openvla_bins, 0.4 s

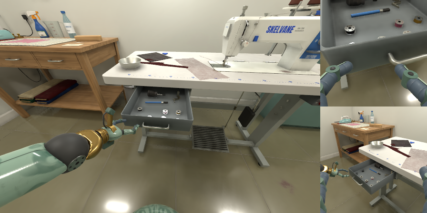R 320 -67 5, -67 -40 62, 73 -45 51, 83, tips 0 -50 96, 0 49 97. L -97 56 346, 40 -15 90, 89 28 -35, 40, tips 0 26 96, 0 -25 97. Camera 307, 0 -78 -62

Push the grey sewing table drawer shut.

128 128 128 128 128 128 255 128 128 128 128 128 128 134 101 166 133 129 126 123 128 128 128 128 128 128
